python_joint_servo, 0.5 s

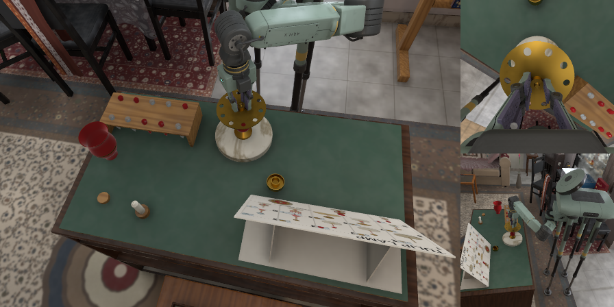R joints -78 111 62 120 58 102 82, 574 69 195, 1 1 -100, 73 -68 0, 22. Torso joints 607. Base. Camera 1076 306 920, -41 -25 -88, -37 93 -9
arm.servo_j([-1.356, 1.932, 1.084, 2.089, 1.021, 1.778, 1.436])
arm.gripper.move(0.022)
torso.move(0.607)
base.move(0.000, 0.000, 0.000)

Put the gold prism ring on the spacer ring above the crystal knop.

arm.servo_j([-1.357, 1.926, 1.092, 2.097, 1.028, 1.773, 1.435])
arm.gripper.move(0.037)
